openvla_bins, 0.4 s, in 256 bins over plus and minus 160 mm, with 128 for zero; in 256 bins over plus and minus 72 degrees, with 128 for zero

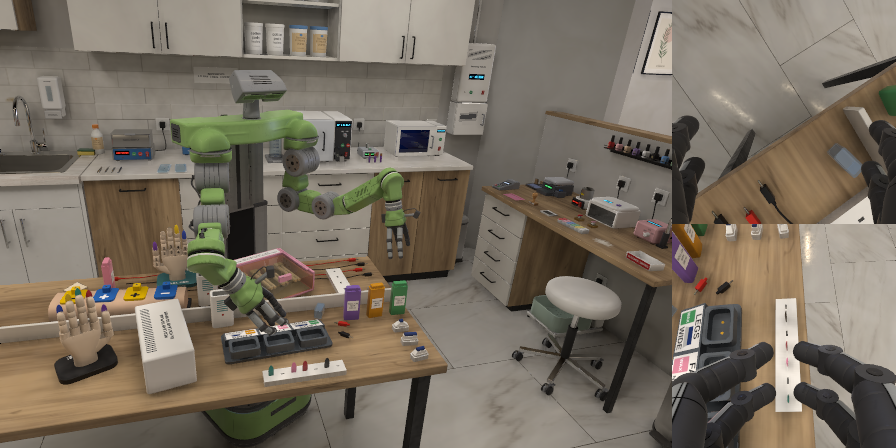R -146 241 1121, 56 67 48, 26 40 -88, 15, tips 19 -15 146, 18 15 146, -18 15 146, -18 -15 146. L 231 91 1646, 16 97 21, -32 25 -92, 126, tips 18 74 147, 18 -74 147, -18 -74 147, -18 74 147. Base. Camera 836, 5 -92 -38

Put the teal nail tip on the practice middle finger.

126 154 139 128 128 128 29 128 128 128 128 128 128 128 128 128 128 128 128 128 128 128 128 128 128 255 128 128 128 128 128 128 128 128 128 128 128 128 128 128 128
